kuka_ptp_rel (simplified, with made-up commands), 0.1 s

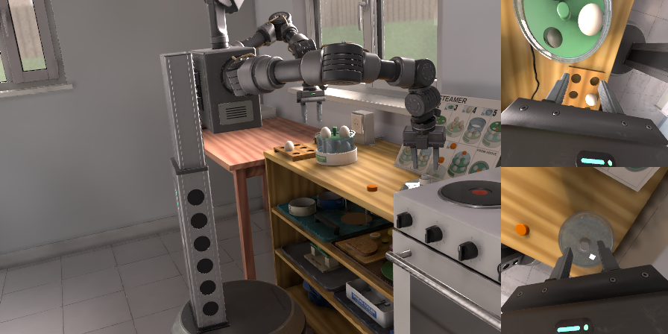R joints 106 67 -120 84 -63 15 -117, 524 -535 120, 17 19 -97, 72 -69 0, 46. L joints 115 21 -119 121 -54 13 -77, 430 123 169, -6 -11 -99, -100 -7 7, 55. Torso joints 727. Base. Camera -300 -1758 557, 22 94 -27, 96 -26 -9

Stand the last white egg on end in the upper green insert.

L: PTP_REL {A1 0.59, A2 3.00, A3 -1.65, A4 2.80, A5 1.17, A6 -1.12, A7 -4.71}
